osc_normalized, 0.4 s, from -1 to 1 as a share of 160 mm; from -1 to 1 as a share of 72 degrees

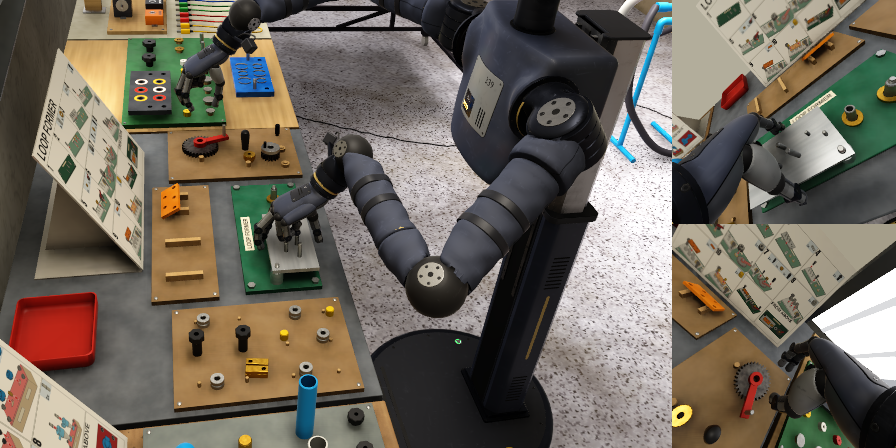R 620 -367 112, 0 0 -100, 99 16 0, 42, tips 15 18 124, 24 75 125, 6 75 125, -10 40 66, -21 39 60. L 483 58 37, -1 0 -100, -100 1 1, 96, tips 15 10 124, 23 -103 125, 6 -104 125, -10 -41 61, -22 -40 56. Base. Camera 685 1109 890, -21 -77 -60, -97 21 8

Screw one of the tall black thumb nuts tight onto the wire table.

[0.000, 0.000, 0.000, 0.000, 0.000, 0.000, 0.14, 0.000, 0.000, 0.000, 0.000, 0.000, 0.000, 0.000, 0.000, 0.000, 0.000, 0.000, 0.000, 0.000, 0.000, 0.000, 0.000, 0.002, 0.039, 0.000, 0.000, 0.000, -1.00, 0.000, 0.000, 0.000, 0.000, 0.015, 0.005, 0.000, 0.000, 0.000, 0.001, 0.003, 0.016, -0.002, -0.002, 0.006, 0.000, 0.000, 0.000]
